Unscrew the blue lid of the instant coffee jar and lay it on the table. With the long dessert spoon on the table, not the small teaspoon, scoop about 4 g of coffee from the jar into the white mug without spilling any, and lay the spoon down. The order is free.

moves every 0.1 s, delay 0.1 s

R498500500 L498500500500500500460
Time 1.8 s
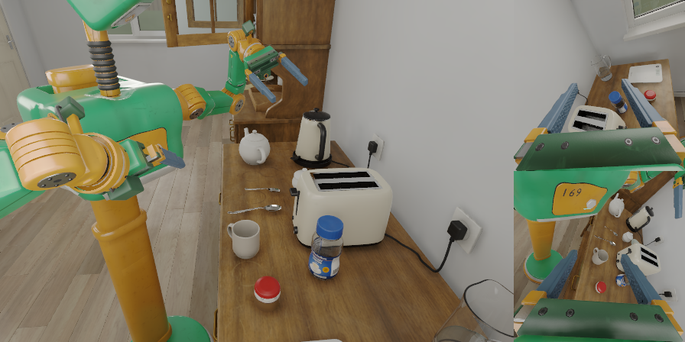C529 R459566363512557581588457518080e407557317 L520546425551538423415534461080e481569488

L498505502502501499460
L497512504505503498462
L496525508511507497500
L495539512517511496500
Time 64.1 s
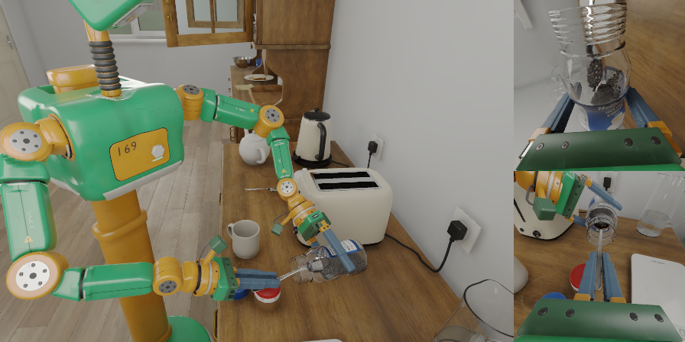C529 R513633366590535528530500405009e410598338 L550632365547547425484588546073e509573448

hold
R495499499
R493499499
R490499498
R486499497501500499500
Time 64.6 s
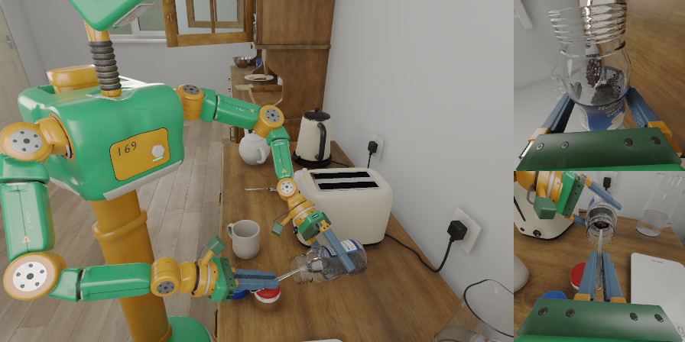C529 R512633365590535528530500405009e409598337 L550632365547547425484588546073e509573448

R482499495501500498500
R480499495
R478499494500499499500
R476499494
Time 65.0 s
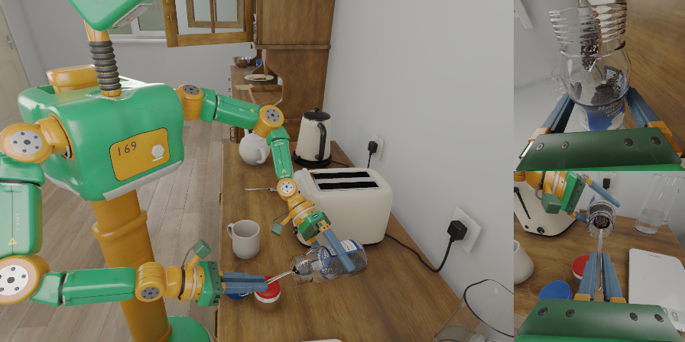C529 R505633363590533528530500404009e402598335 L550632365547547425484588546073e509573448

R475499494500500499500
R475499495
R475499497500499499500
R475500501500497500500
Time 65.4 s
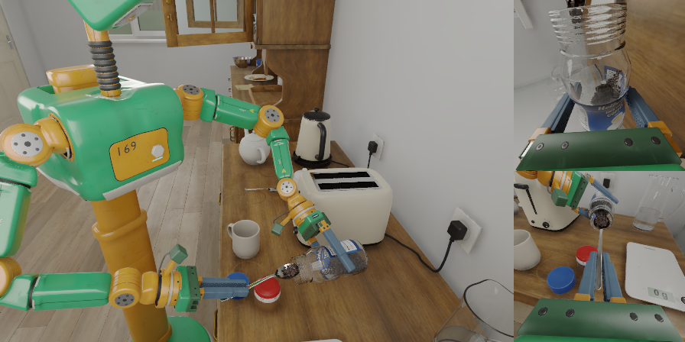C529 R495633360590532528530500405009e393595332 L550632364547547425484588546073e509573448

R474501506500496500500
R474502512500494500500
R474502520500492500500
R476502526500491500500
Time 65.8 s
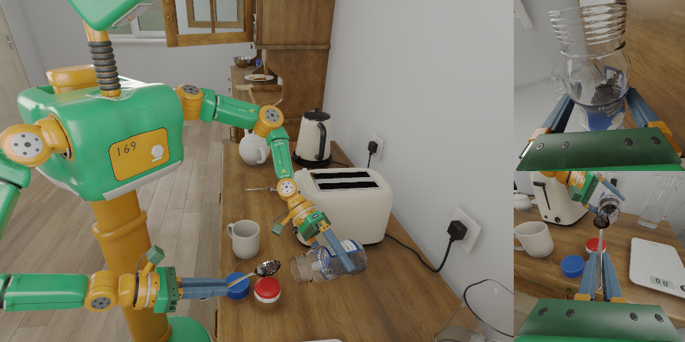C529 R484633362588532533535500406009e386591330 L550632364547547425484588546073e509573448

R479503531500489500500
R482502534500488500500
R488501536501487500500
R493500536501487500500
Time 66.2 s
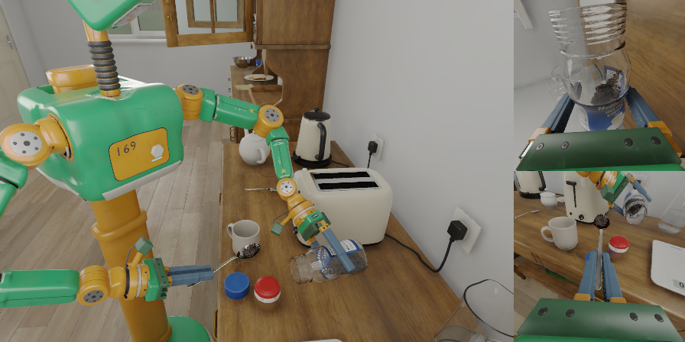C529 R475634374583533546549500413009e385588328 L550632365547547426484588546073e509573448

R498499535500488500500
R501498533500488499500
R503498527500490499500
R504498521500493500500
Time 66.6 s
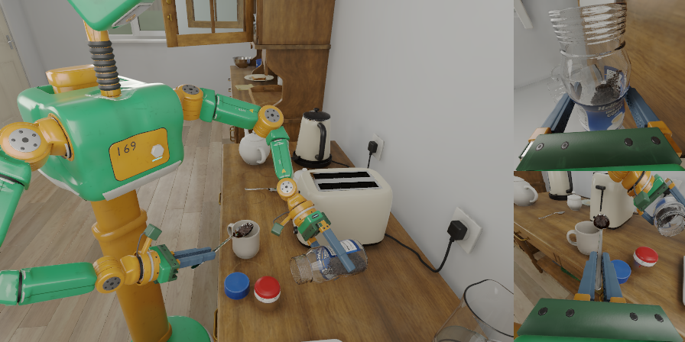C529 R474634389573532561564500423009e394589327 L550632365547547426484588546073e509573448

R503498514500495500500
R501499509500497500500
R500499504
R499499501
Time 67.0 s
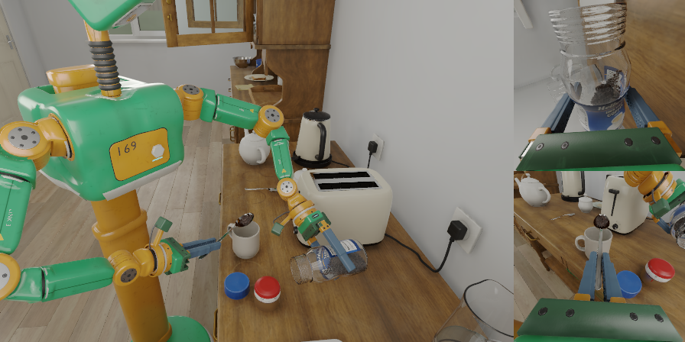C529 R476634396567533566570500429009e400590327 L550632365547547426484588546073e509573448

hold
hold
hold
hold
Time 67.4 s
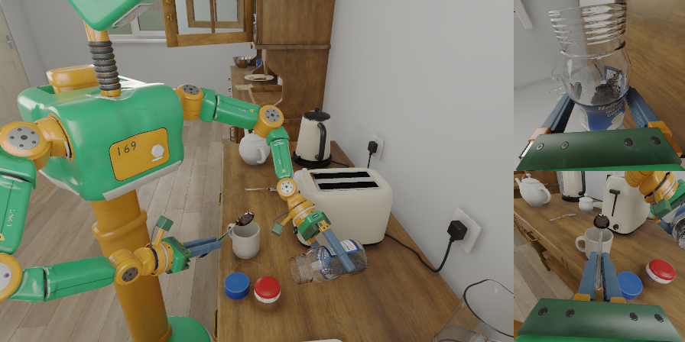C529 R476634396567533567570500429009e401590328 L550632365547547425484588546073e509573448

R498499500499500501500
R499498501497499503500
R499496501494499506500
R499495501491499509500
